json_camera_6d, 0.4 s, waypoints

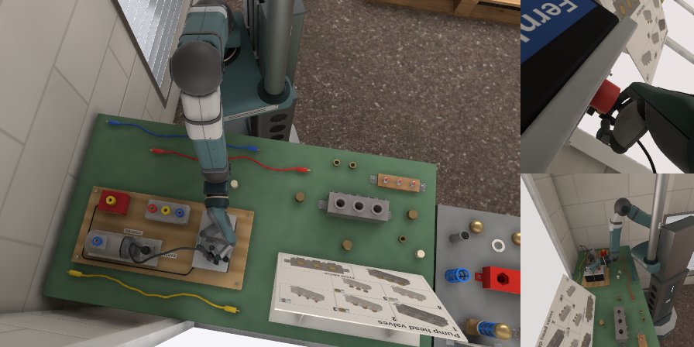R -139 224 1007, -57 82 -5, 81 55 -22, 0, tips 18 35 105, 19 56 108, 6 45 63. Base. Camera 1174, 1 -30 -96
{"arm": {"position": [-0.139, 0.224, 1.007], "rotation": [0.154, 0.162, 0.975, 0.805, 0.551, -0.219], "gripper": 0.000, "thumb": [0.018, 0.035, 0.105], "index": [0.019, 0.056, 0.108], "middle": [0.006, 0.045, 0.063]}, "base": [0.000, 0.000, 0.000]}

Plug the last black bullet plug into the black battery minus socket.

{"arm": {"position": [-0.138, 0.227, 1.017], "rotation": [0.154, 0.162, 0.975, 0.804, 0.553, -0.219], "gripper": 0.000, "thumb": [0.021, 0.054, 0.094], "index": [0.024, 0.036, 0.093], "middle": [0.006, 0.045, 0.063]}, "base": [0.000, 0.000, 0.000]}
